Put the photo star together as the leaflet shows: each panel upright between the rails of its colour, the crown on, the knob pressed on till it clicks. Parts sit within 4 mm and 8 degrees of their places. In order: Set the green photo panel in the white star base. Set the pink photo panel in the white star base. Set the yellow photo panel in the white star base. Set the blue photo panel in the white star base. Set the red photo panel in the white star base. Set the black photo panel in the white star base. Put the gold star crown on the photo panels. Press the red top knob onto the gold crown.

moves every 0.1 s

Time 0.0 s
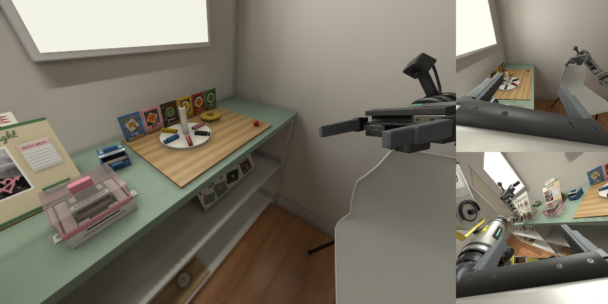C534 R544529309402512483489541591110e614569265 L428503282563511577574522436110e378565219 E487535

hold
R500499500 L500499500
R500495500e500495500 L500495500e500495500
R500490500e500490500 L500490500e500490500
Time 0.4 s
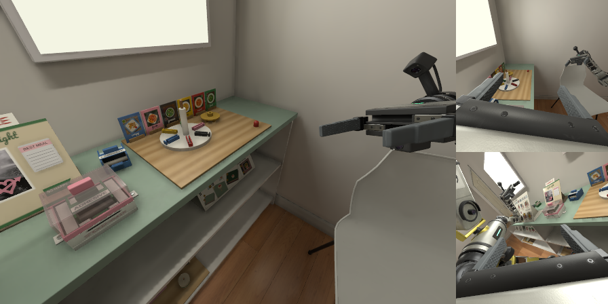C534 R544529309402512483489541591110e614569265 L428503282563511577574522436110e378565219 E487535

R500486500e500486500 L500486500e501486500
R500482500e500482500 L500482500e500482500
R500478500e500479501 L500478500e499478500
R500474500e501476502 L500475500e497474499
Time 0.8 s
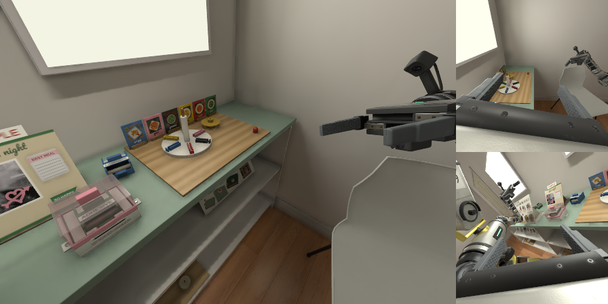C534 R544529309402512483489541591110e614568265 L428503283563511577574522436110e378564219 E487535

R500476500e501477501 L500476500e498475499
R500479500e500479500 L500479500e500479500
R500480500e500480499 L500480500e501481501
R500480500e500480500 L500480500e500480501
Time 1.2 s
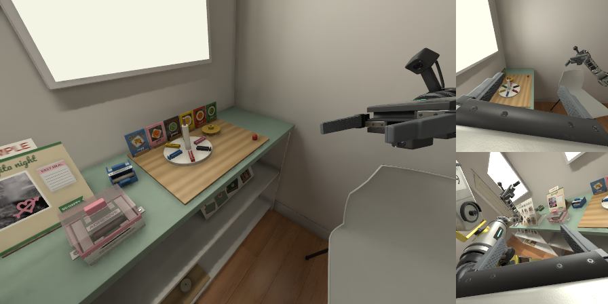C534 R544528309402512483489541591110e614569266 L428502282563511577574522436110e377564219 E487535

R500481500e500481500 L500481500e500481500
R500481500e500481500 L500480500e500480500
R500481500e500481500 L500480500e500481500
R500481500e500481500 L500481500e501482500
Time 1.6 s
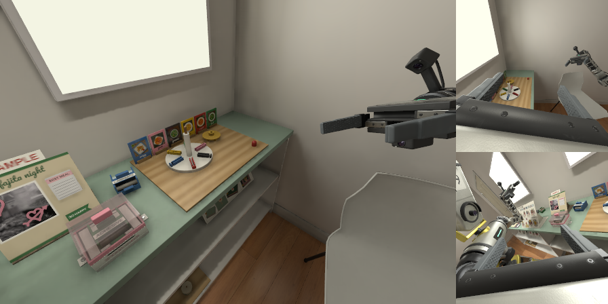C534 R544528309402512483489541591110e614569266 L428502282563511577574522436110e377564219 E487535

R500480500e500480500 L500481500e500481500
R500481500e500481500 L500481500e500481500
R500482500e500482500 L500481500e500482500
R500481500e500481500 L500480500e500480500
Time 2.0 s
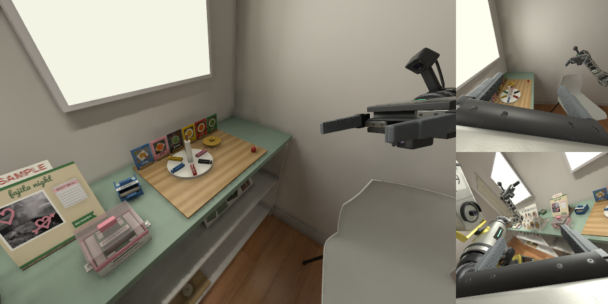C534 R544528309402512483489541591110e614569266 L428502282563511577574522436110e377564219 E487535

R500481500e500481500 L500481500e501481500
R500481500e500481500 L500481500e501482500
R500481500e500481500 L500481500e501481500
R500479500e500480500 L500480500e500480500
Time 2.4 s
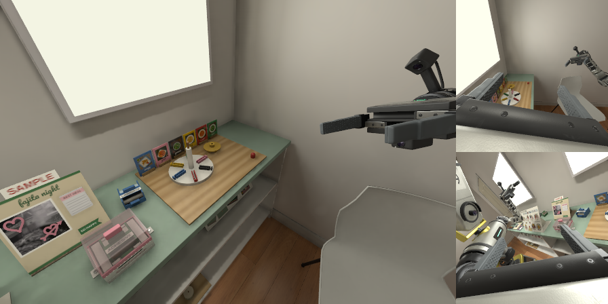C534 R544528309402512483489541591110e614569266 L428502282563511577574522436110e377564219 E487535

R500479500e500479500 L500480500e500480500
R500479500e500479500 L500479500e500479500
R500479500e500479500 L500479500e500479500
R500480500e500480500 L500480500e500480500
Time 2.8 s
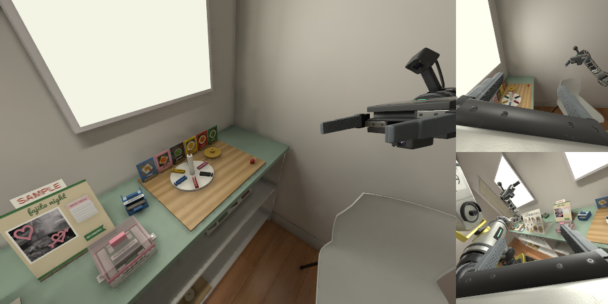C534 R544528309402512483489541591110e614569266 L428502282563511577574522436110e377564219 E487535

R500483500e499482499 L500482500e501483500
R500487500e498484497 L500486500e504488501
R500491500e499489498 L500491500e503492501
R500496500
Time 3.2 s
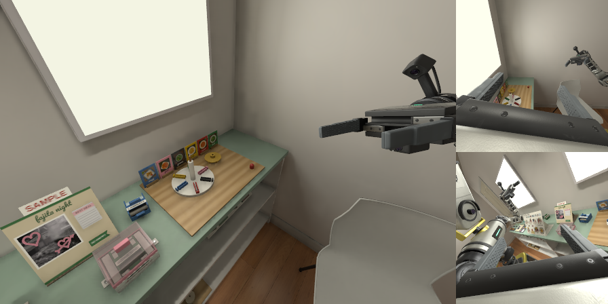C534 R544530309402512483489541591110e614569265 L428504282563511577574522436110e378565220 E487535

hold
hold
hold
B500500497
B500500484
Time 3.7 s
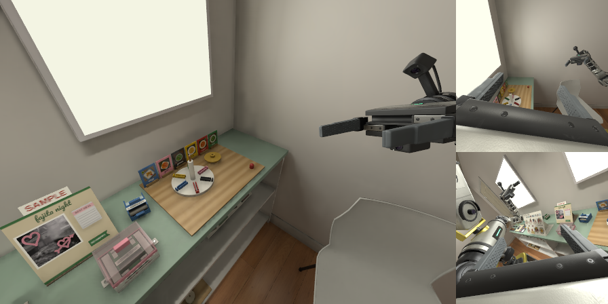C534 R544529309402512483489541591110e614569265 L428503283563511577574522436110e378565220 E487535

B500500466
B500500454
R501500500 B500500453
B500500462
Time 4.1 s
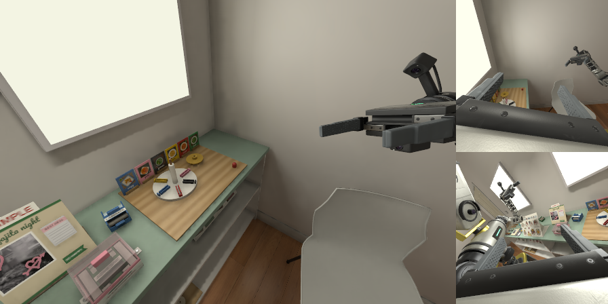C534 R544529309402512483489541591110e615569263 L428503283563511577574522436110e378565222 E487535

B500500480
B506500495
B519500501
B534500501
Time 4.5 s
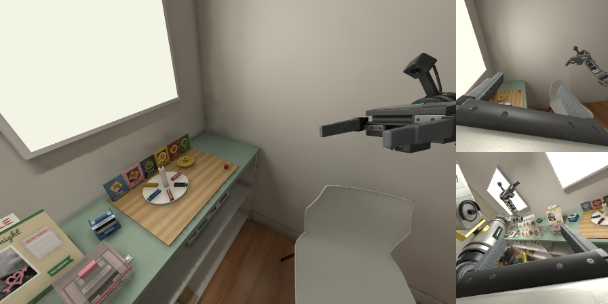C534 R544529309402512483489541591110e614569266 L428503282563510577574522436110e378565221 E487535

R499501504 B546500500
B551500500
B550500500
B542500500
